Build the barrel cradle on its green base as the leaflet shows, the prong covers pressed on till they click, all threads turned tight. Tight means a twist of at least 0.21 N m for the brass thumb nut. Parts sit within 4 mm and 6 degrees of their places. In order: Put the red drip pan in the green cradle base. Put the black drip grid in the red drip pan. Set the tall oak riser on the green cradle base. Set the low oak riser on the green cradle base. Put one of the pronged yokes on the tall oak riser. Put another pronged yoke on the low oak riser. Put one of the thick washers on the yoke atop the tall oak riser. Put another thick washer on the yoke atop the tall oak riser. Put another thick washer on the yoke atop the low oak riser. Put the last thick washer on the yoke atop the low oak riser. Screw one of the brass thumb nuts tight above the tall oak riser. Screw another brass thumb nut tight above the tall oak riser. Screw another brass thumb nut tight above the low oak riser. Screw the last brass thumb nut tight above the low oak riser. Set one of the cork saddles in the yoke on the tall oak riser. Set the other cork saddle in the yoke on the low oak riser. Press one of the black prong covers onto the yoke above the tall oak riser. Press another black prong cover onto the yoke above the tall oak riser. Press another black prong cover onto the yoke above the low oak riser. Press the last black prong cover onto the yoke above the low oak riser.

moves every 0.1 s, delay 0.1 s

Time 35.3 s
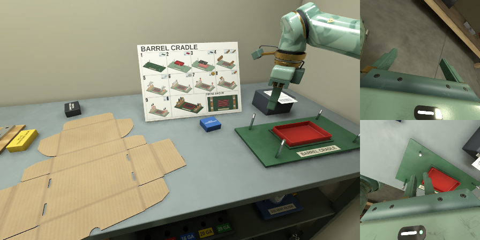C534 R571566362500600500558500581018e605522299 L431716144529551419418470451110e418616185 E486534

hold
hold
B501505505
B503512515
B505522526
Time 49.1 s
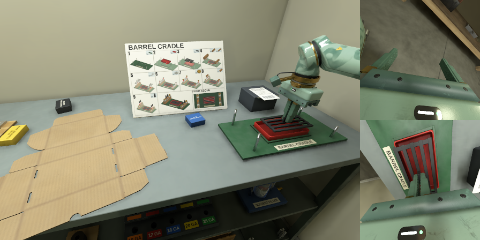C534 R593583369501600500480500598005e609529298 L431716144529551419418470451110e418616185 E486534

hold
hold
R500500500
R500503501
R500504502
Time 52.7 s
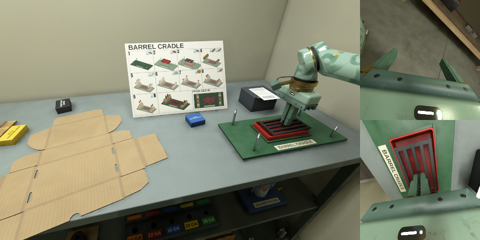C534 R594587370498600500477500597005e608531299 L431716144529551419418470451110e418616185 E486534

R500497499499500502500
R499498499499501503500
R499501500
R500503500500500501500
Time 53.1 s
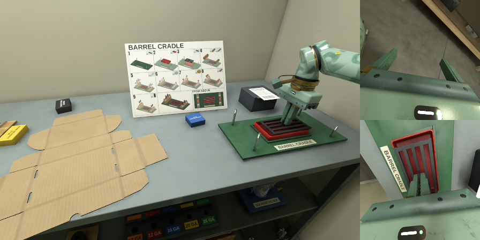C534 R594586370496600499478500598005e608531299 L431716144529551419418470451110e418616185 E486534

R500505500
R500507499
R500500500500500500500
R501498500499500501500
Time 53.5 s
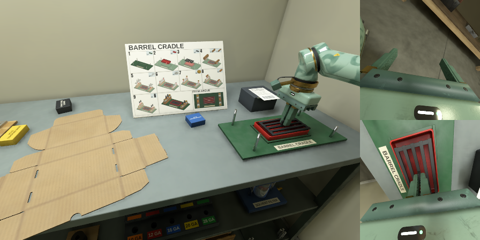C534 R594587370496600500478500597005e609532299 L431716144530551419418470451110e419616185 E486534

hold
hold
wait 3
R500498499
R500497499
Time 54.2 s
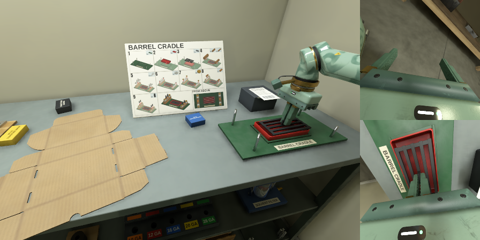C534 R594587370495600499478500597005e608532299 L431716144529551419418470451110e418616185 E486534

R499497499499500502500
R498498500499500503500
R498501500
R499504500
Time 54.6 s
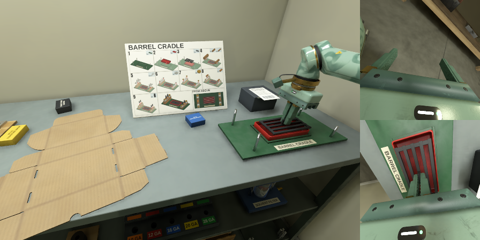C534 R593586370493600498478501597005e608532299 L431716144529551419418470451110e418616185 E486534

R500505500
R500506500500500501500
R500508499
R501499500499500501500
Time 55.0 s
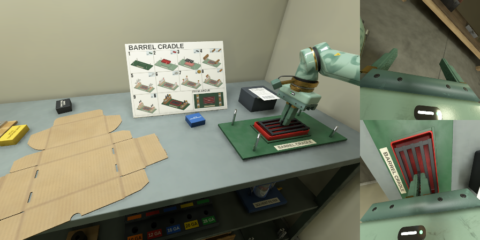C534 R593587370493600499478500598005e608533299 L431717144530551419418470451110e419616186 E486534

hold
hold
hold
hold
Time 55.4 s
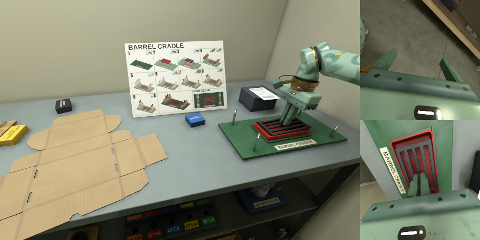C534 R593587370493600498478500598005e608532299 L431716144529551419418470451110e418616185 E486534

hold
R500498499
R500496499
R500495499500500501500
R499496499499500504500
R499498498499500507500
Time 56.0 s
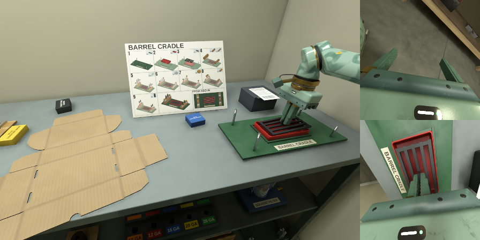C534 R593586370492600498478500598005e608532299 L431716144529551419418470451110e418616185 E486534

R499502498499500505500
R500504499
R500505500
R500506499
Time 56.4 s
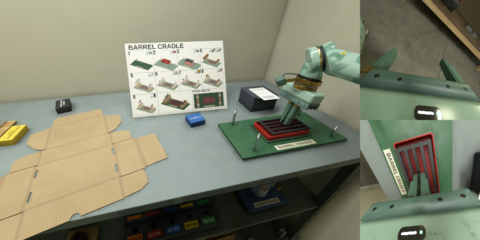C534 R593586370486599497478500598005e608533299 L431716144529551419418470451110e418616185 E486534

R500508499
R500499500
hold
hold
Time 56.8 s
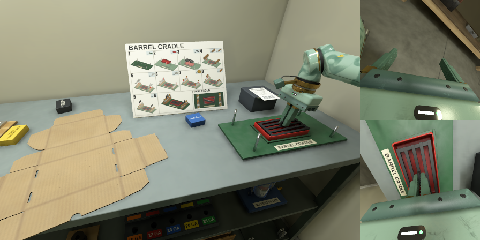C534 R593587370486599497478500598005e608533299 L431716144530551419418470451110e418616185 E486534

hold
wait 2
R500499499
R500497499
R501496499
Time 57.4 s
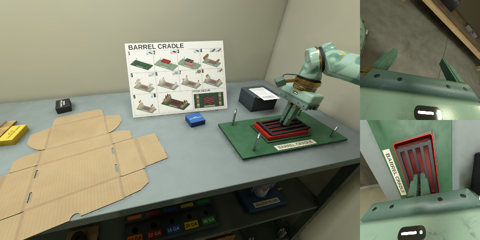C534 R593586370486599497478500598005e608533299 L431716144529551419418470451110e418616185 E486534

R502496499499500503500
R502498499499500505500
R501502500
R501505500
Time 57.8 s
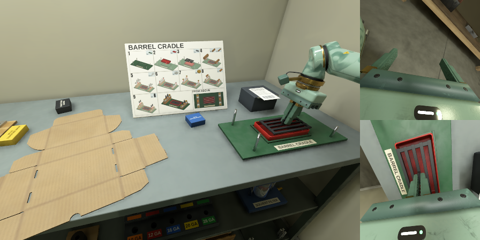C534 R594586369482598496478500598005e608533299 L431716144529551419418470451110e418616185 E486534

R500505500
R500506499
R500508499
R501499500
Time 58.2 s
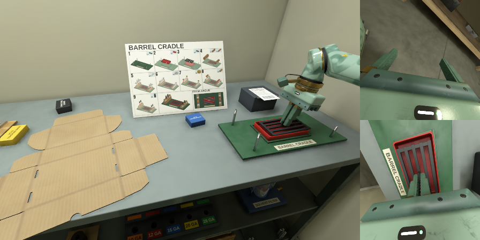C534 R594588370483598497478500597005e609534300 L431716144530551419418470451110e419616186 E486534

hold
hold
R499499499
hold
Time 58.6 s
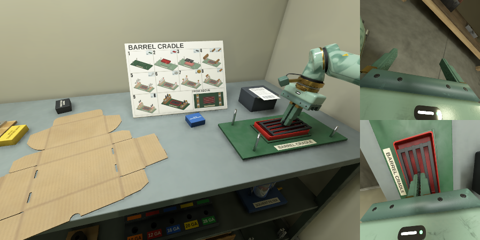C534 R594587370482598496478500598005e608534300 L431716144529551419418470451110e418616185 E486534

hold
R500497499
R500495499
R497494499499500502500
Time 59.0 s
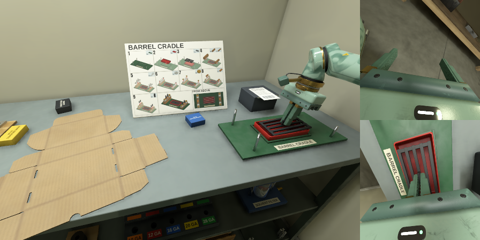C534 R594586369482598496478500598005e608533299 L431716144529551419418470451110e418616185 E486534

R494495499499500504500
R493496499499500504500
R495498499499500504500
hold
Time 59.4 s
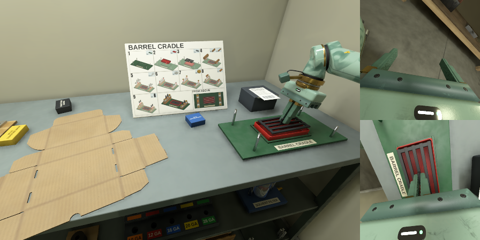C534 R591585369476597494478500598005e607533300 L431716144529551419418470451110e418616185 E486534

hold
R500499499
hold
hold
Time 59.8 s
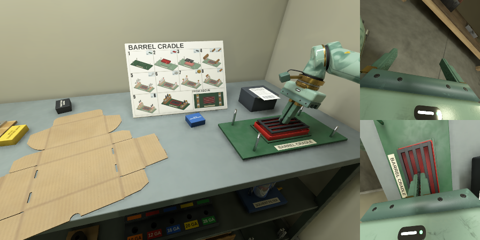C534 R591585369476597494478500598005e608533300 L431716144529551419418470451110e418616185 E486534

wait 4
R499499500
hold
hold
hold
R500501500
R500502500
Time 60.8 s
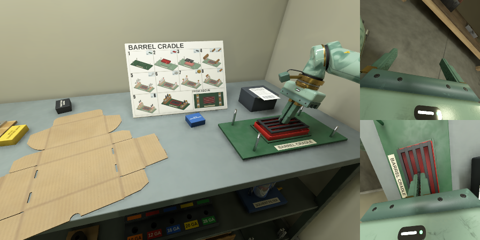C534 R591585369476597494478500598005e607533300 L431716144529551419418470451110e418616185 E486534

R500503500
R500504500
R500506499
R500506499
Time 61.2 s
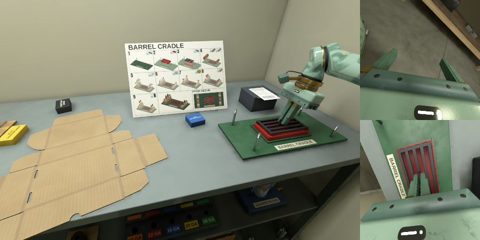C534 R591586369476597494478500598005e607534300 L431716144529551419418470451110e418616185 E486534

R501505499
R500504500
R500505500
R500505500
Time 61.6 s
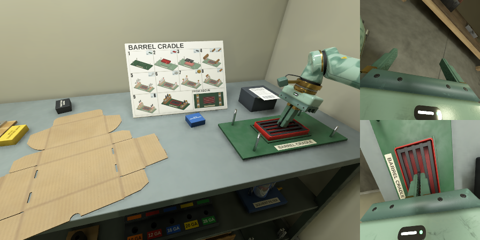C534 R591589369476597494478500598005e608535300 L431716144529551419418470451110e418616185 E486534

R500505499
R500505499
hold
hold
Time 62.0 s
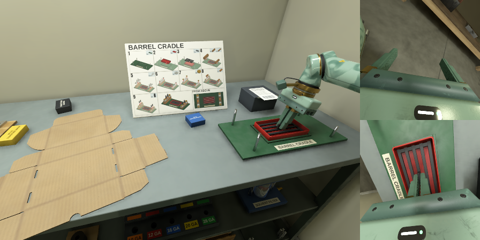C534 R591591369476597495478500598005e608536300 L431716144529551419418470451110e419616186 E486534

hold
R500502500500500500540
R500502500500500500540
R500500499499500500526
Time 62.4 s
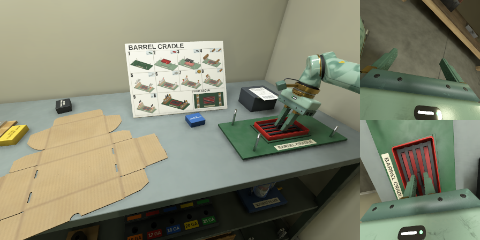C534 R591591370476597495478500598045e608537300 L431716144530551419418470451110e419616186 E486534

hold
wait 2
R500501500
hold
R500496500
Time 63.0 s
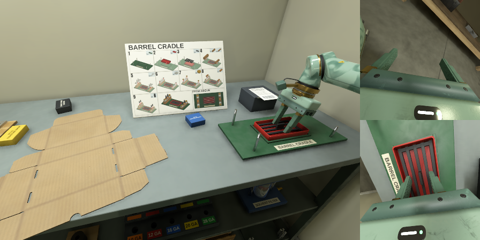C534 R591591369476597494478500598046e608537300 L431716144530551419418470451110e419616186 E486534

R499488500
R499473499
R499457498500501500500
R499451499501504499500
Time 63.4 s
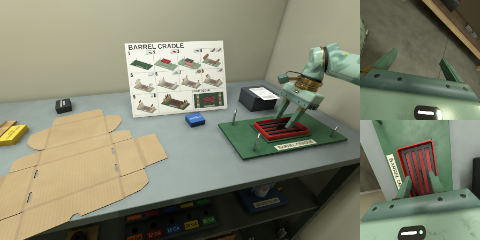C534 R591581369476597494478500598046e607532300 L431716144529551419418470451110e418616185 E486534

R499455500501510497500
R498466500500517495500
R497479501500525493500
R497490501500531491500
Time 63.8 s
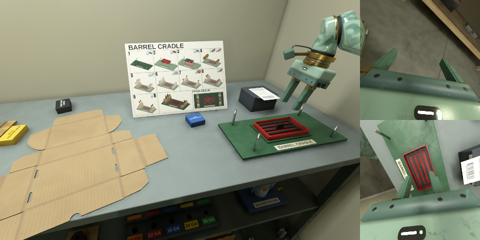C534 R590566369481598500502500600046e607525298 L431716144530551419418470451110e418616185 E486534

R497497500499534490500
R497499499498534491500
R497500499497530492500
R498500498497524494500
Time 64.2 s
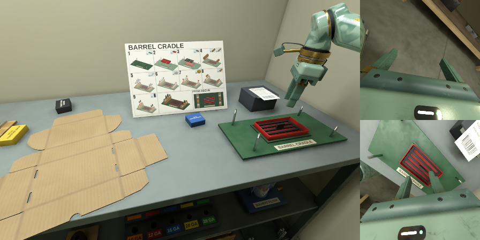C534 R589565369495600503548500588046e606523298 L431716144529551419418470451110e418616185 E486534

R498500499498516496500
R499499499499509498500
hold
hold
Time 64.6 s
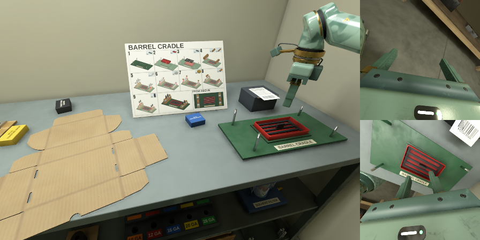C534 R588565369499600501561500579046e605523299 L431716144529551419418470451110e418616185 E486534

hold
B500502502
B501507509
B502516519
B503525530
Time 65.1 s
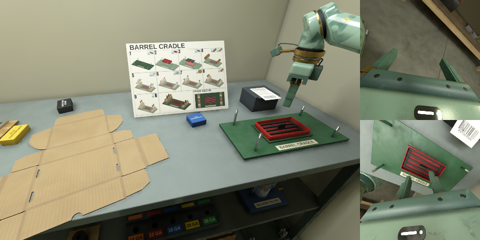C534 R588566369499600501561500579046e602523300 L430716144529551419418469451110e417616184 E486534

B503534540
B503542549
B503549557
B504555565
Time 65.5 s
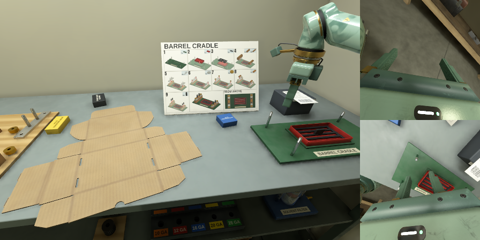C534 R588566369499600501561500579046e599523301 L430716144529551419418469451110e416616183 E486534

B504561571
B504565576
B503568579
B503569582
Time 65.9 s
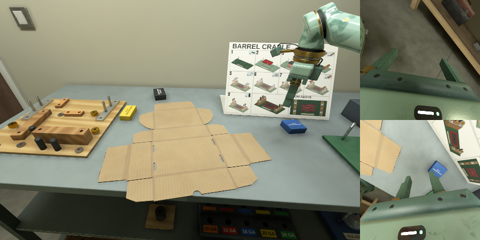C534 R588566369499600501561500579046e598523301 L430716144529551419418469451110e415616182 E486534

B504569582
B504569581
B504567578
B503564574
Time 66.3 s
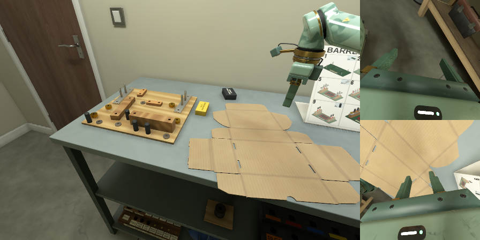C534 R588566369499600501561500579046e598523301 L431716143530551419418470451110e415616182 E486534

B503559569
B503554563
B504546555
B504540547
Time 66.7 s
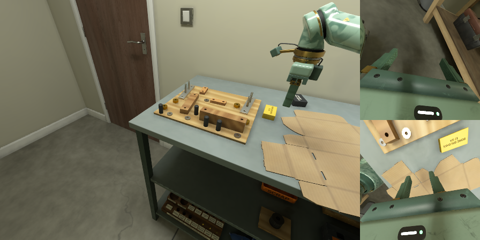C534 R588565369499600501561500579046e601523300 L431716144530551419418470451110e417616183 E486534

B503531537
B502523527
B501513516
hold
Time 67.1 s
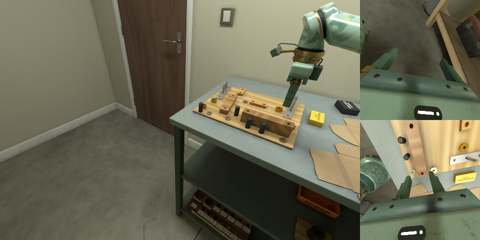C534 R588565369500600501561500579046e605523299 L431716144530551419418470451110e419616185 E486534

hold
hold
hold
hold
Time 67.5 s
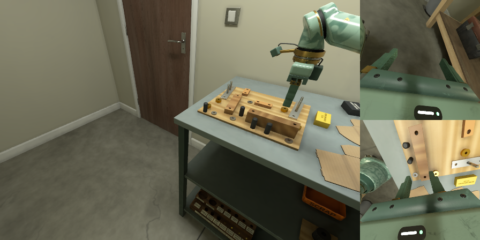C534 R588566369499600501561500579046e605523299 L431716144530551419418470451110e418616185 E486534

hold
R504500499
R507500499
R510505499500501500500
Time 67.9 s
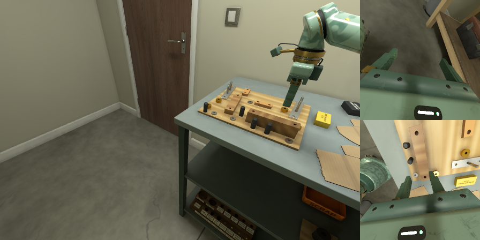C534 R589566369499600501561500579046e605523299 L431716144530551419418470451110e419616185 E486534

R512513499
R509523499500501500500
R504527499
R501523499
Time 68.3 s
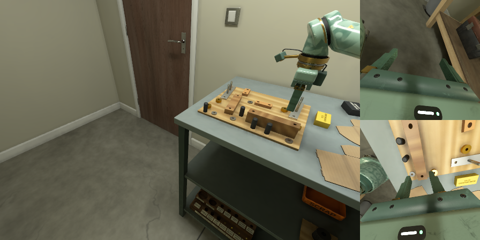C534 R593573369499600501562500578046e608527298 L431716144529551419418470451110e418616185 E486534

R500514500
R500506500
hold
hold
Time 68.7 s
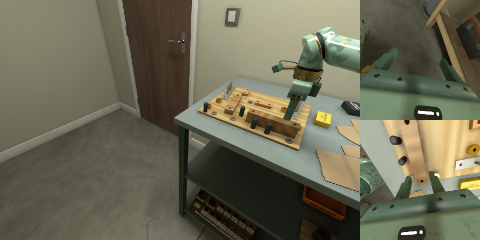C534 R593578369499600501562500578046e609529298 L431716144529551419418470451110e418616185 E486534

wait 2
R500504500
R499510500
R499518500
R499523499
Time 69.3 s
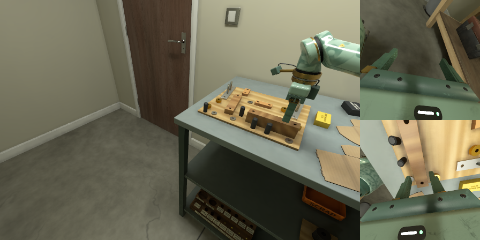C534 R593582369499600501562500578046e609531298 L431716144529551419418470451110e418616185 E486534

R500523500
R500519500
R500513499
R500508499
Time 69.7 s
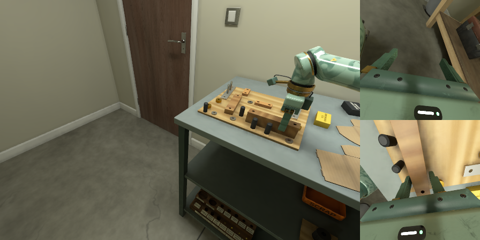C534 R593591369499600501562500578046e610535298 L431716144530551419418470451110e418616185 E486534

hold
hold
hold
R500499500500500500460
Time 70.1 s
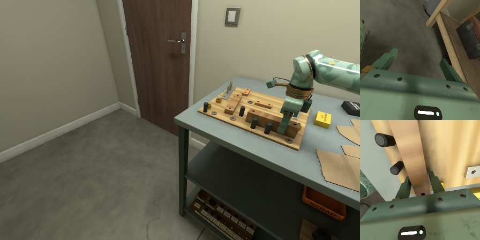C534 R593592369499600501562500578046e610535298 L431716144529551419418470451110e418616185 E486534

R500499500500500500460
R500500499500500500465
hold
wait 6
R500495500
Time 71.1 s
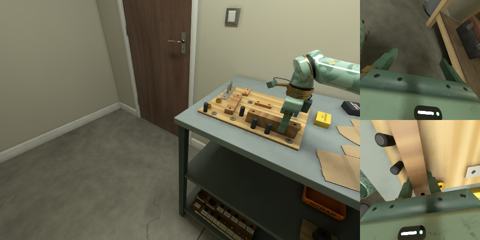C534 R593592369499600501562500578036e610535298 L431716144530551419418470451110e418616185 E486534

R500488500
R499473500
R499458499
R500446499
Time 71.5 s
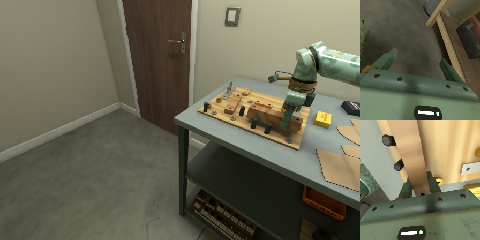C534 R593581369499600501562500578036e609531298 L431716144529551419418470451110e418616185 E486534

R500442499500502500500
R502448498500508500500
R503459496500515500500
R506473495500522500500
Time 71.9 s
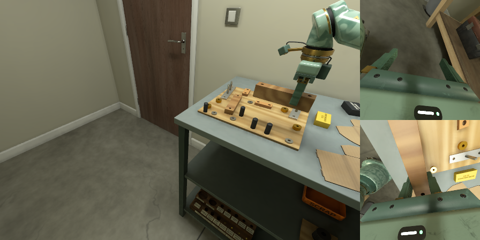C534 R593561368499600501571500571036e606521298 L431716144530551419418470451110e419616185 E486534

R508486494500528500500
R509495493500530500500
R509498493500528500500
R507498494501521500500
